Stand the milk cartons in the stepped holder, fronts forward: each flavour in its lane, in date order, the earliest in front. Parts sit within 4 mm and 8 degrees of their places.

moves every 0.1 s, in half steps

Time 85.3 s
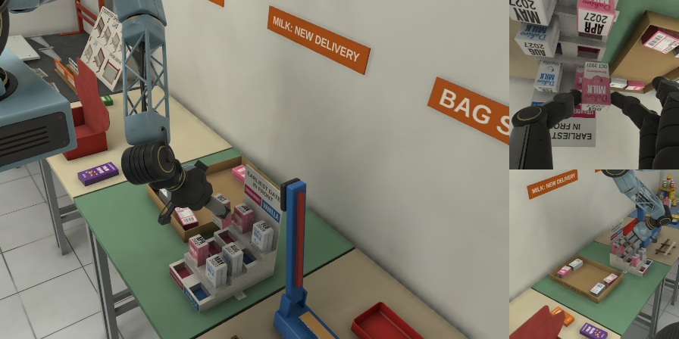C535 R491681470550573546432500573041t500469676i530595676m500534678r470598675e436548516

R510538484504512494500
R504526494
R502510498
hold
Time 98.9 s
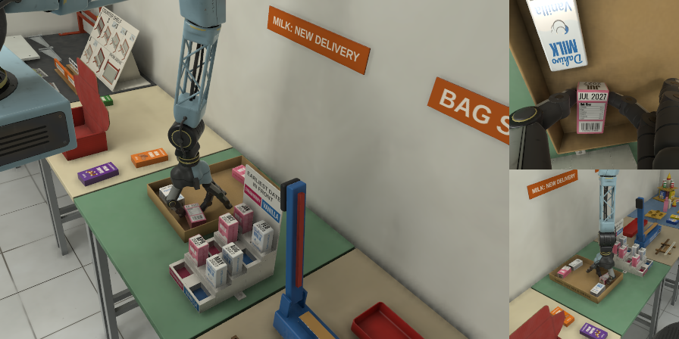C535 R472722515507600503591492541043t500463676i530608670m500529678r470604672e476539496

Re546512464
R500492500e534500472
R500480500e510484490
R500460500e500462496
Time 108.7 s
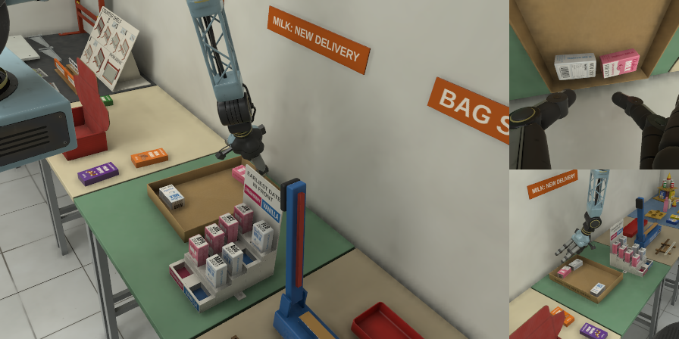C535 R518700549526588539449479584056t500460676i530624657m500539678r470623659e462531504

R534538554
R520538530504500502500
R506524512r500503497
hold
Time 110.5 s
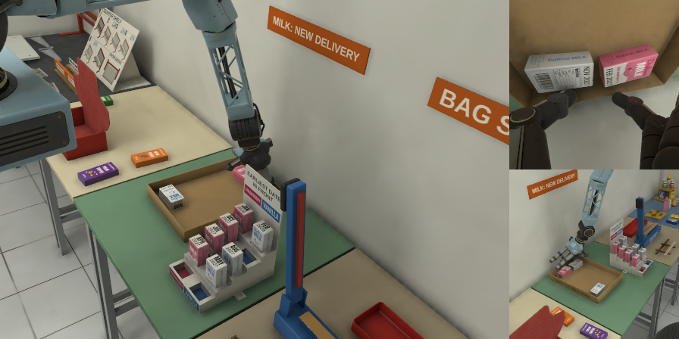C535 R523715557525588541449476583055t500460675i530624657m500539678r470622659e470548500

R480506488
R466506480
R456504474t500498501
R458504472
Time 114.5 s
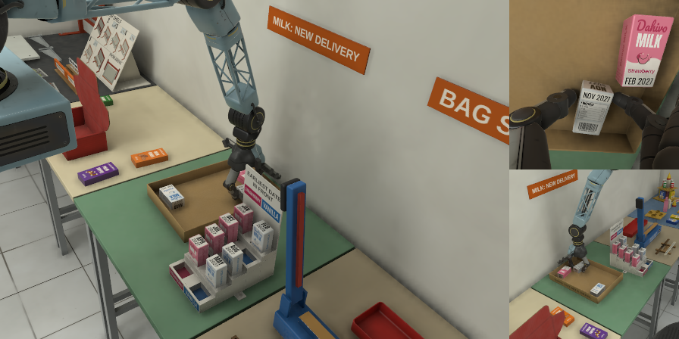C535 R511723545505600505574493566056t500460676i530624657m500539678r470622659e472552499

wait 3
Rt500502500m500499500r500502498
Rt500505500m500495500
Rm500492500
Rt500505500m500495500r500503497
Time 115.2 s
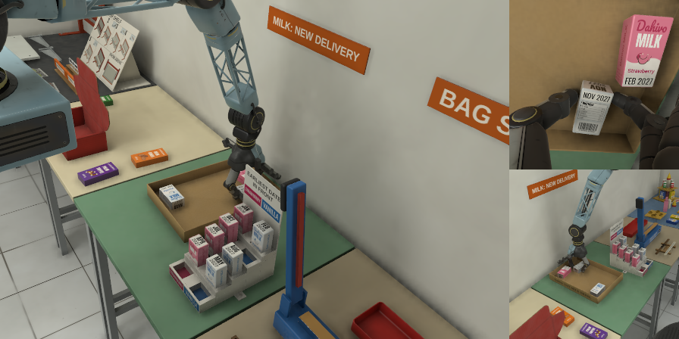C535 R511723545505600505574493566049t500463676i530624657m500535678r470621660e472552499

Rt500505500m500501500
Rt500501500m500499500
Rt500503499i500498501m500493498r500502498
Ri500494505m500491498r500498502
R500498500t500504499i500493506r500496504
R500488498i500492506m500493499r500495504
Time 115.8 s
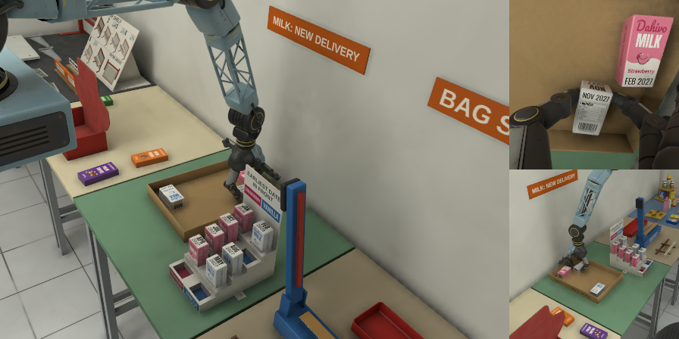C535 R511723545505600505574493566044t500465676i530620661m500533678r470619662e472552499

R500476498i500492506r500495504
R500456500i500492506
R500438500i500492505r500498501
R500420500
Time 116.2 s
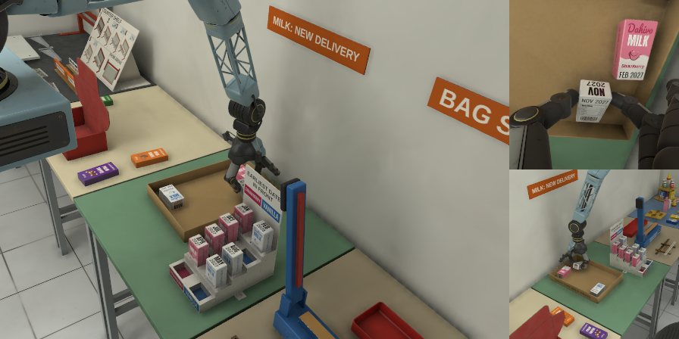C535 R511714545505600505574493566044t500465676i530610668m500532678r470613667e472543499

R500410500500498500500
R498420498500492498500t500505499i500496502r500496502
R498438494502486496500i500496502r500495503
R494454490504478492500r500494504
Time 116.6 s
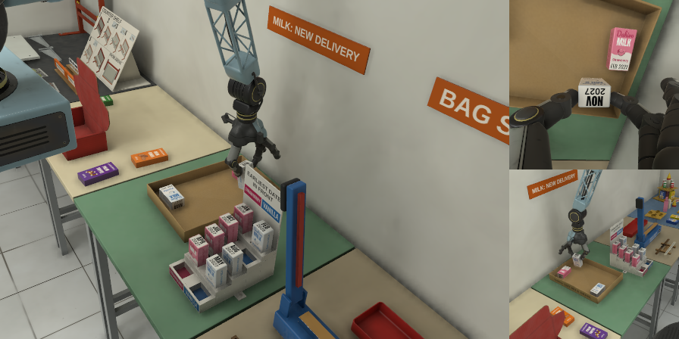C535 R510700544507600506572491569043t500465676i530605671m500532678r470610668e471527498

R494462486506470490500r500494503
R490466482504464486500
R490466482502464484500
R486470482500466482500
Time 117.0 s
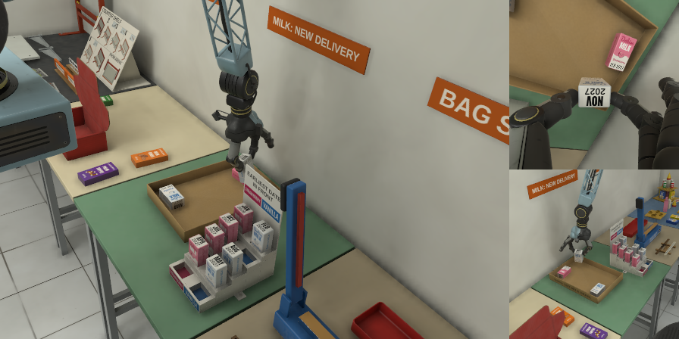C535 R509691541514598513550482585043t500465676i530603672m500532678r470603672e469517497

R488476478500466482500
R486478476502466480500
R486482472502468478500
R484484474502470478500
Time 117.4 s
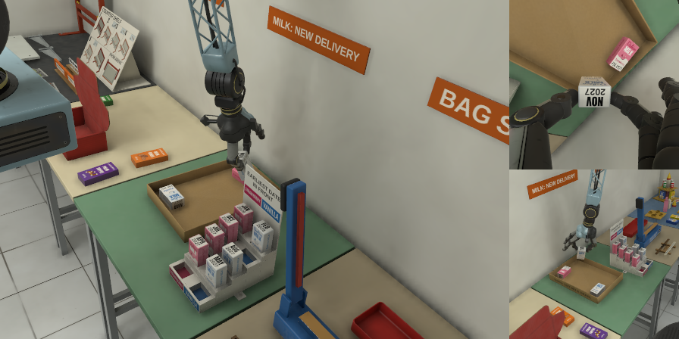C535 R506686536524595519524475594043t500465676i530603672m500532678r470603672e459510500

R482486472502470476500
R482490468502472474500
R482492466502472472500
R480494468504474470500
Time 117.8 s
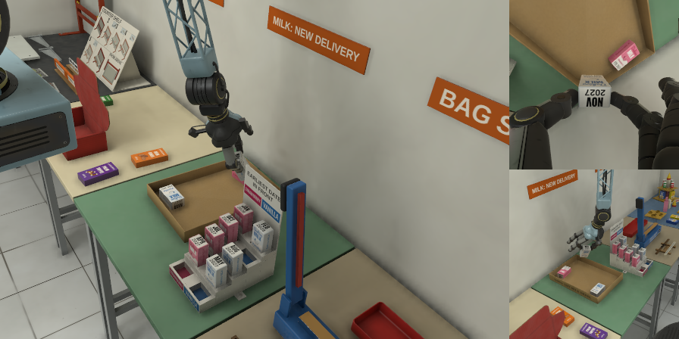C535 R503683530536589527499471596043t500465676i530603672m500532678r470603672e442511509

R482496468504476470500
R482498466506478468500
R482498466508480466500
R482500466508480466500
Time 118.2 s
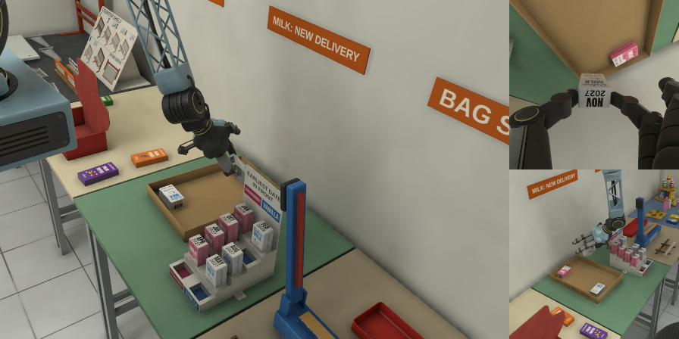C535 R499682523549578539476470592043t500465676i530603672m500532678r470603672e420523518

R482502468510482464500
R484502468510486464500
R484504468512488462500
R484504470514488462500
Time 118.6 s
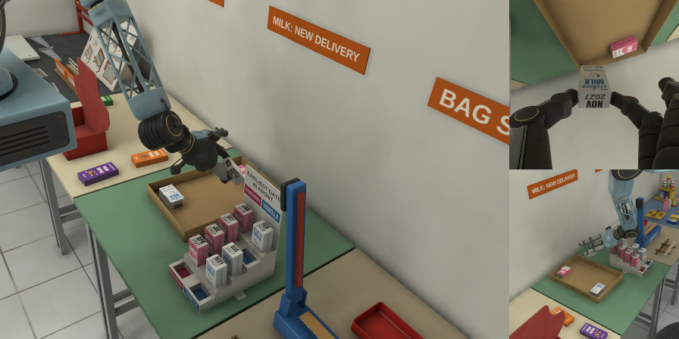C535 R496682517561561550458472586043t500466676i530603672m500532678r470603672e400544522

R484508468514490464500
R484508472514492464500
R486508474514494466500
R488506476512494472500
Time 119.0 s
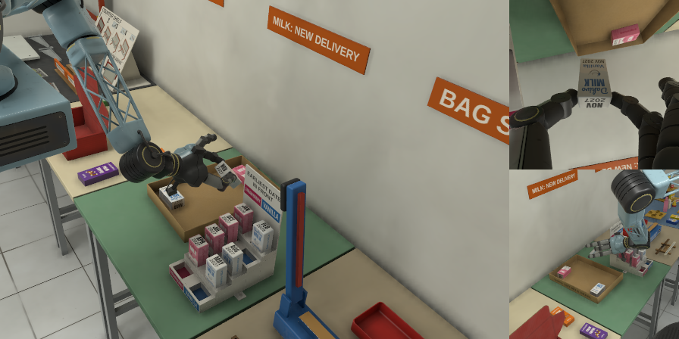C535 R493682512570540560445476580043t500466676i530603672m500532678r470603672e386567519

R492504480510496478500e494558488
R496504490506498486500e510526496
R500502496e508512498
hold
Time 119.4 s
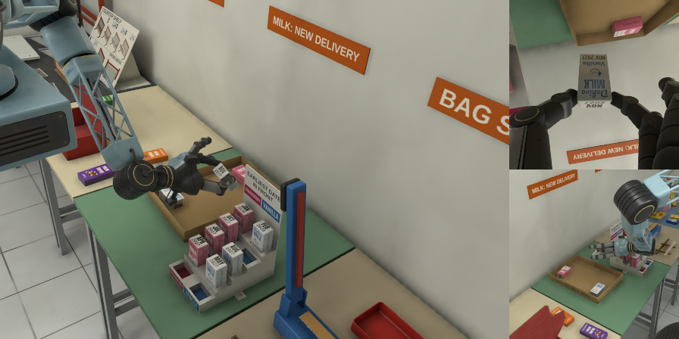C535 R492682510572529563441479578043t500466676i530603672m500532678r470603672e385575518

hold
R500484472496500504500t500506499m500492499
R500468442490498510500t500509498i500498501m500488497r500498502
R498454418486496512500i500495503m500487497r500495503
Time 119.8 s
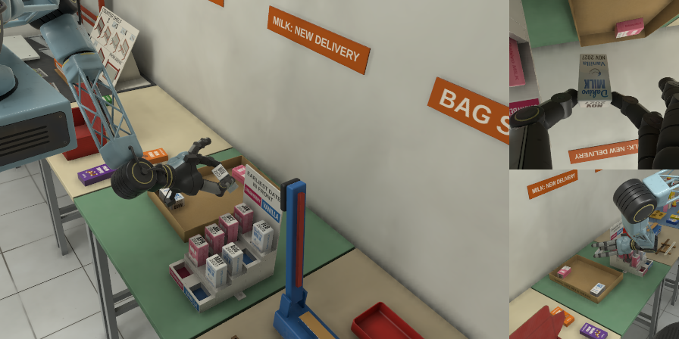C535 R492680506572532562441480578043t500466676i530603672m500532678r470603672e386573518

R500450408482496514500t500509498i500494503m500486497r500494503
R506452402482496514500t500509498i500495503
R516458400480496514500i500496502r500496502
R528472398480496512500
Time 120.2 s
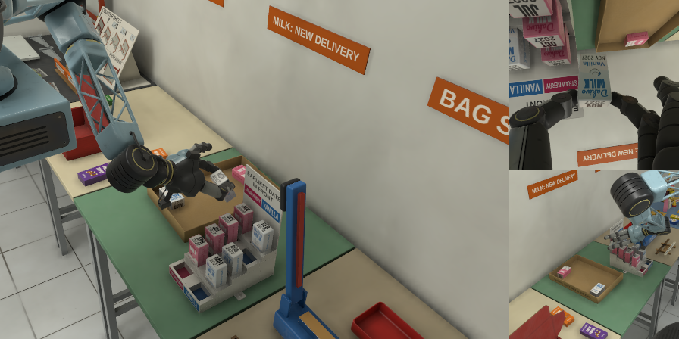C535 R492670484565549559440484579041t500466676i530596676m500531678r470597675e391570519

R540484400480496512500
R550502404480498512500e570554488
R554516410482498512500
R552532426484498510500
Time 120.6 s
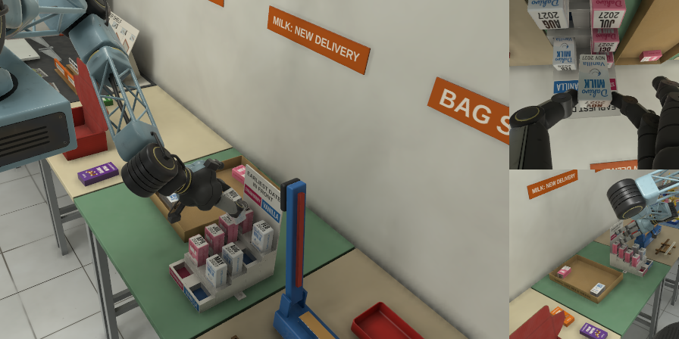C535 R502670463558562552440490579041t500466676i530595676m500531678r470595676e406580517

R546544446486500506500e576532484
R536552468490500504500e574508490
R522550482494500502500e552508490
R510532492
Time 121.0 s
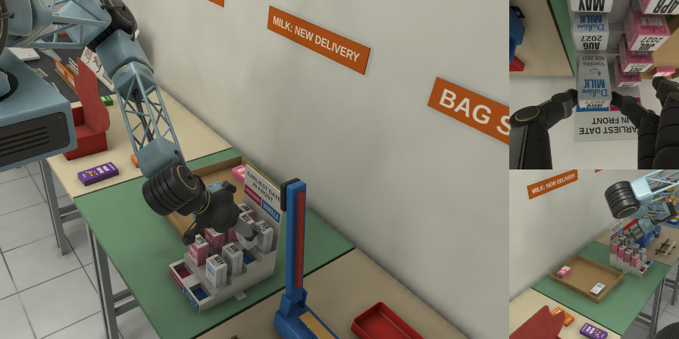C535 R509680455555568548439494579041t500466676i530595676m500531678r470595676e420585514

hold
hold
hold
hold
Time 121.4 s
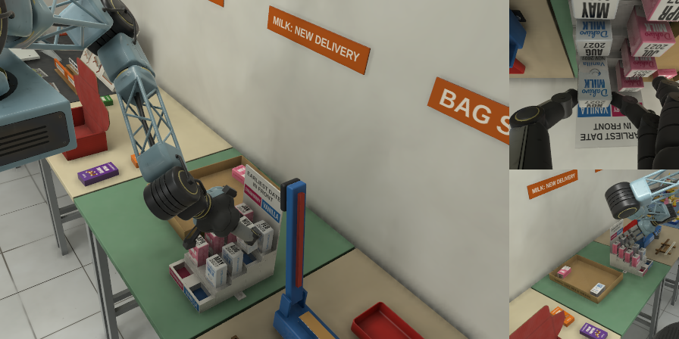C535 R510682455556568548439494579041t500466676i530595676m500531678r470595676e420586514

hold
R500498500
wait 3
Ri500506497m500487496r500506497
hold
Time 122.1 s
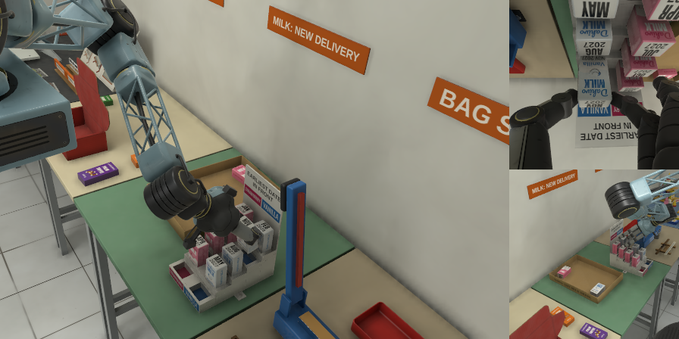C535 R510682455556568548440494579041t500466676i530598675m500531678r470598675e420586514

Ri500506497r500506497
Ri500506497r500506497
Ri500506497r500506497
Ri500506497r500506497
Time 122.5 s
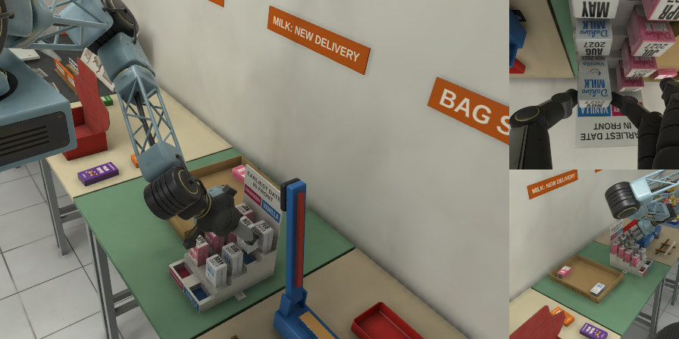C535 R510682455556568548440494579041t500466676i530604672m500531678r470604672e420586514

Ri500506496r500506496
Ri500506496r500506496
hold
hold
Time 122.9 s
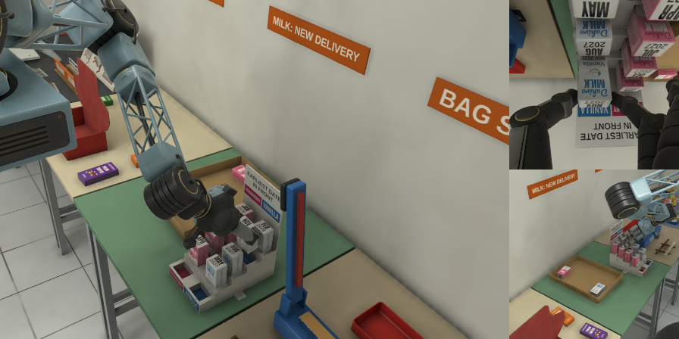C535 R510682455556568548440494579041t500466676i530611667m500531678r470611668e420586514

R504512500498500504500
R506524502
R504530502498500504500
R500530500e522500496
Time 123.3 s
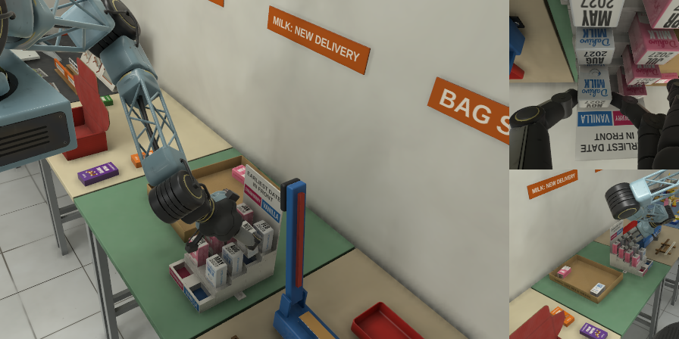C535 R510686455554570547440493579041t500466676i530612667m500531678r470611667e421587513

R498528498e534492496
R500524498500500500500e532490496
R496514496e518496496
R494506494
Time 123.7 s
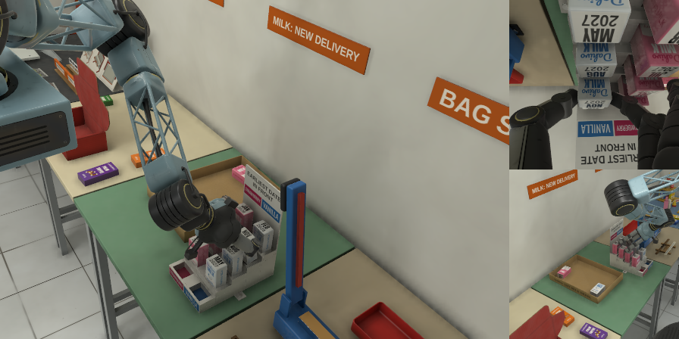C535 R510691455554570547440494579041t500466676i530612667m500531678r470611667e427586513

R500510500494500508500
R510516508488500516500
R516520514486500520500
R516518512486500518500
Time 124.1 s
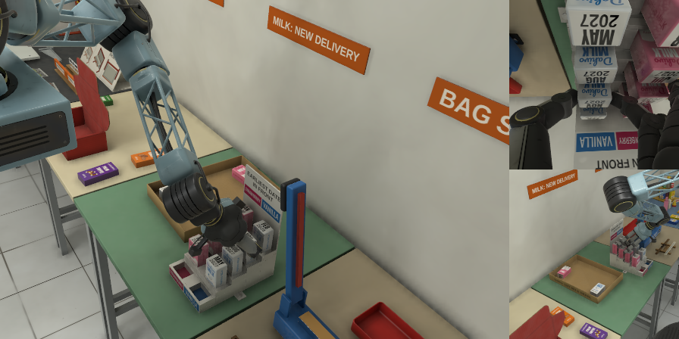C535 R512695456546579541440493580041t500466676i530613666m500531678r470612667e429582513

R510510506490500512500
Ri500506496r500506496
Rr500506496
Ri500505496r500506496
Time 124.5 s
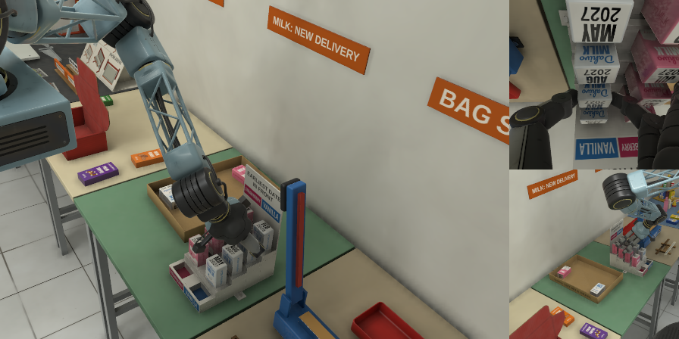C535 R512696457543581539440493580041t500466676i530619662m500531678r470618663e430580514

R500500500
Ri500502498r500502498
Rt500508498i500502498
Rt500504499i500502498m500494498r500501499
Rt500499500i500501499m500500501r500501499
R502498500m500501500
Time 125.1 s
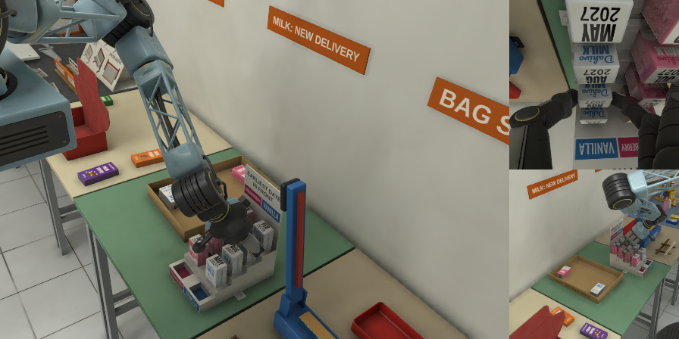C535 R512696457543582539440493580043t500466676i530616664m500532678r470616664e430580514

R502498498t500499500
R502492496t500499500m500500499
R502484496t500498500m500501500
R500460500500498500500t500494500i500504497m500505500r500504497
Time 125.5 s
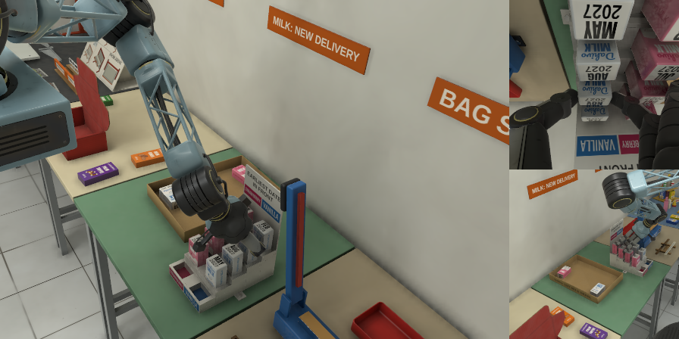C535 R513694456543582539440493580046t500464676i530615665m500534678r470615665e430579514

R496430506498494500500i500507495m500506500r500506495e486460512
R490410520496484502500t500497500i500506495m500504500e472446520
R480402536492474506500i500506495m500501500r500505495e460436522
R474402550490468508500i500505495r500505496e452432520
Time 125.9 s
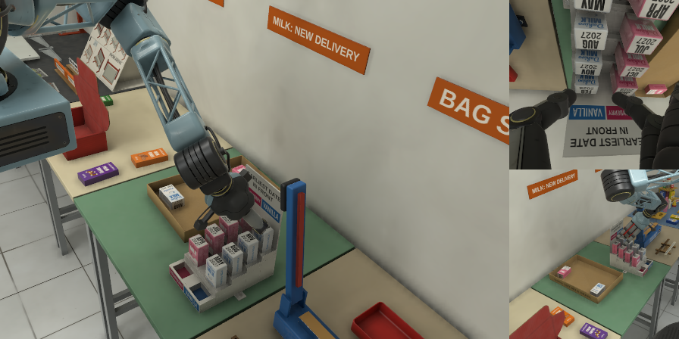C535 R510677460537584540432495573055t500460676i530620661m500539678r470618663e425568517

R474406558488466506500e440428520
R474414566488464506500i500504497e436436516
R476422574488462506500i500505496r500505496e436442512
R480438580486462506500e434456508
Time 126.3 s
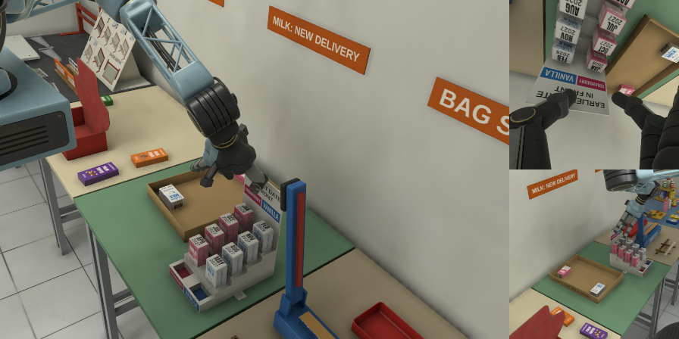C535 R504659473523589540416497554055t500460676i530623658m500538678r470622660e412554521

R486454584486462506500i500501499
R492476590488462504500
R498496594488462504500i500501499
R502516598488464504500i500502498e470516500
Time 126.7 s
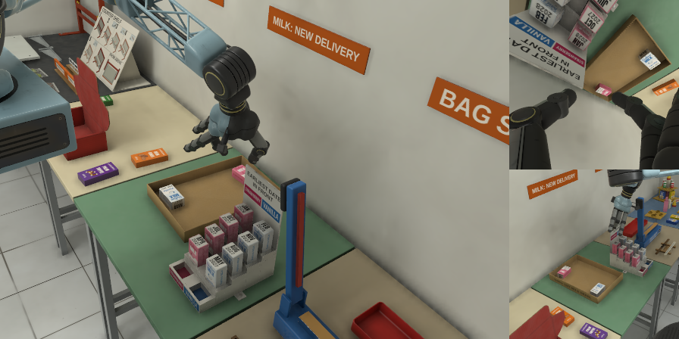C535 R502653492509593536404498529055t500460676i530623659m500538678r470624657e401549522

R504530598488464504500e478528500
R504544596486462504500e492538498
R508550596488462502500i500503497e498538498
R510556596488464502500e506548496
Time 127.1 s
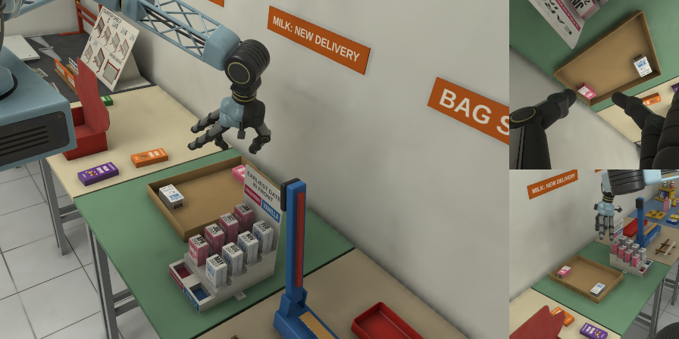C535 R503660510498596528400497505055t500460676i530623659m500538678r470625657e399557521

R508560596488464500500
R508564594488464500500
R508566594488464498500
R508568592488464498500e522560490
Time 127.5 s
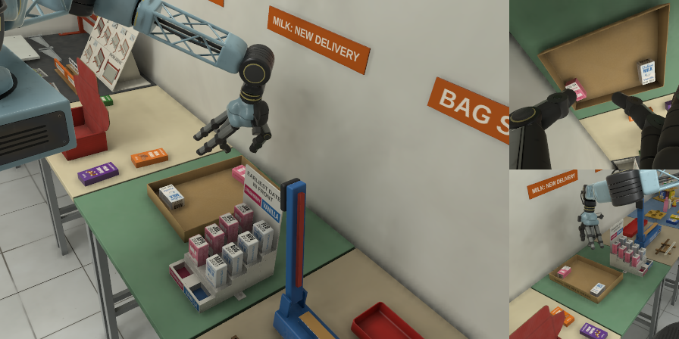C535 R505675532491598515403495475055t500460676i530623659m500538678r470625657e402567520

R506570592490464496500e526562488
R508572590490464496500e536560486
R508574588490464496500e546540486
R508574582490466494500e556532488
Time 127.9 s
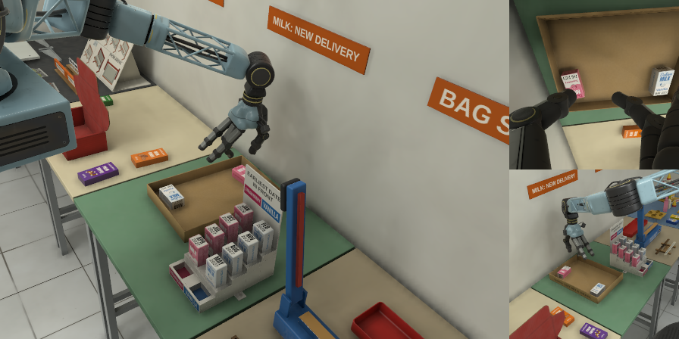C535 R507691551490599502413493451055t500460676i530623659m500538678r470625657e411579517

R506572578492468494500e560526486
R504572564494474494500e562522484
R504568546498482496500e562516484
R504554526500490498500e544518484
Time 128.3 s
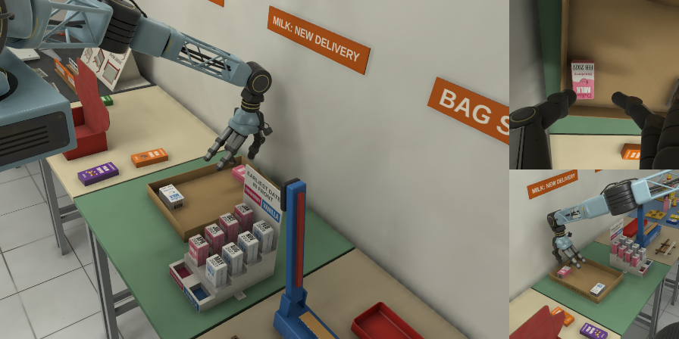C535 R508704564493600495424492436055t500460676i530622659m500538678r470625657e425585514

R502530510502496498500e518512492
hold
hold
hold
